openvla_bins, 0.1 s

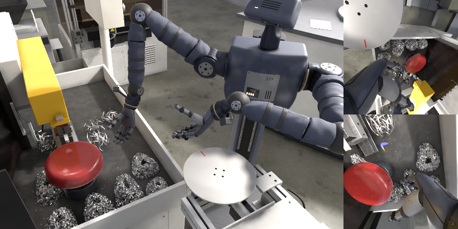R -259 87 1205, -52 72 -46, 12 59 80, 90, tips 15 -6 125, 21 99 125, 4 99 125, -13 99 122, -27 97 106. L 17 26 956, -96 -18 23, 5 -87 -49, 96, tips 15 12 123, 21 -105 124, 4 -106 125, -13 -107 121, -28 -104 102. Camera 1061, 1 -80 -60

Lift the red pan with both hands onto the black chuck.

128 128 128 128 128 128 239 128 128 128 128 128 128 128 128 128 128 128 128 128 128 128 128 128 128 128 128 128 255 128 128 128 128 128 128 128 128 128 128 128 128 128 128 128
